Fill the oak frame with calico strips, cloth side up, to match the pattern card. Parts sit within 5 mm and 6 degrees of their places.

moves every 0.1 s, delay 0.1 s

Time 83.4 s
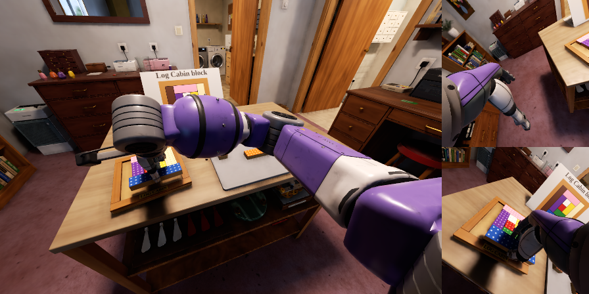C538 R454579324500600500456500590028t515523624i523566625m507566625r490543556e533550330 L379535249500600500558500419096t515512623i521394624m504394625r488393622e392533170 E465537

R500501500
hold
hold
hold
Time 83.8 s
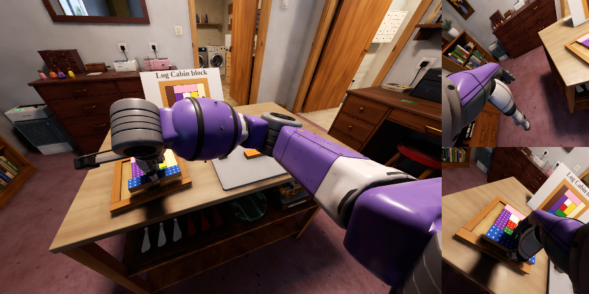C538 R454579324500600500455500590028t515523624i523566625m507566625r490543556e533550329 L379535249500600500558500419096t515512623i521394624m504394625r488393622e392533170 E465537

R498505502
R497511503
R497512503
R498509502
R498505503
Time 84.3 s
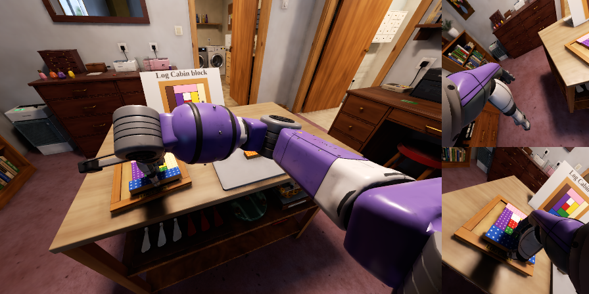C538 R453583325500600500456500590028t515523624i523566625m507566625r490543556e533552329 L379535249500600500558500419096t515512623i521394624m504394625r488393622e392533170 E465537

R498502504
R498500505i499486496
R499500504
R500501501505500503500
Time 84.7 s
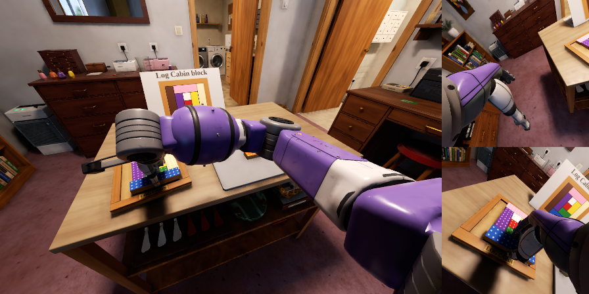C538 R452584326500600500455500589028t515523624i524566625m507566625r490543556e533553329 L379535249500600500558500419096t515512623i521394624m504394625r488393622e392533170 E465537

R501503498511500506500
R502504497513500507500
R502505497512500506500
R501503499508500503500
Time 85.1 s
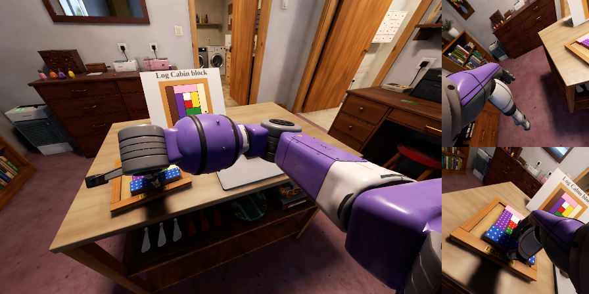C538 R452585326493599514456485588028t516522625i524565625m507565625r490543556e535555329 L379535249500600500558500419096t515512623i521394624m504394625r488393622e392533170 E465537

hold
R500501501
hold
Rt501523493i499490497m499490496
R500502501t500508499i500497499m500497499
